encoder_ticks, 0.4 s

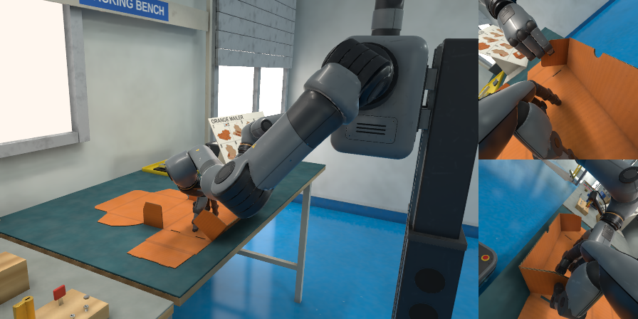R joints 28 63 -53 117 84 -51 -42, 441 -135 885, -1 0 -100, 8 100 0, 0, tips 17 36 108, 24 50 107, 6 46 65, -13 42 57. L joints 31 30 -49 91 70 -61 -47, 500 11 837, 0 -2 -100, 0 100 -2, 61, tips 17 8 123, 28 -95 126, 6 -44 75, -13 -40 67. Torso joints 748. Base. Camera -16 931 1299, 39 -89 -24, -91 -41 4
2366,2770,1448,3377,3003,1473,1575,0,17,36,108,24,50,107,6,46,65,-13,42,57,2399,2390,1495,3089,2843,1350,1510,61,17,8,123,28,-95,126,6,-44,75,-13,-40,67,748,0,0,2048

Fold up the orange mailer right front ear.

2406,2695,1438,3245,3032,1454,1502,0,20,51,100,23,38,98,6,45,63,-13,42,56,2399,2386,1488,3074,2839,1350,1505,46,18,6,122,28,-87,127,6,-44,74,-13,-40,66,748,0,0,2048
